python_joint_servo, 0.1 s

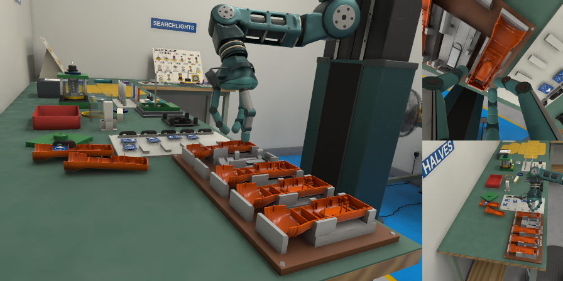R joints 15 -18 108 38 -105 77, 250 21 69, -4 -1 -100, 8 -100 0, 42, tips 0 -60 153, 10 6 153, -14 8 152. Torso joints 839. Base. Camera 537 634 225, -35 -90 -27, -94 34 8
arm.servo_j([0.257, -0.308, 1.892, 0.660, -1.826, 1.336])
arm.gripper.move(0.042)
arm.move_thumb(0.000, -0.060, 0.153)
arm.move_index(0.010, 0.006, 0.153)
arm.move_middle(-0.014, 0.008, 0.152)
torso.move(0.839)
base.move(0.000, 0.000, 0.000)

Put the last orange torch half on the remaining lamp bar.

arm.servo_j([0.168, -0.178, 1.848, 0.667, -1.905, 1.312])
arm.gripper.move(0.039)
arm.move_thumb(0.000, -0.061, 0.153)
arm.move_index(0.009, 0.005, 0.153)
arm.move_middle(-0.011, 0.006, 0.153)
